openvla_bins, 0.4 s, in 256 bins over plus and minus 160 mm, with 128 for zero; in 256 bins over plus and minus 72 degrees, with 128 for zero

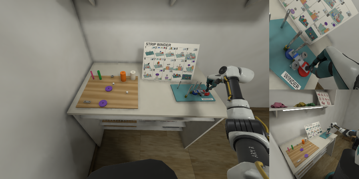R 529 -15 745, 13 66 74, -22 -71 67, 0, tips 15 39 124, 17 51 125, 7 43 71, -10 40 63, -21 39 57. Base. Head -8 43. Camera 598, 1 -69 -72

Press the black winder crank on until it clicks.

128 132 131 128 128 128 1 128 128 128 128 128 128 128 129 126 128 129 127 128 129 126 128 128 128 128 128
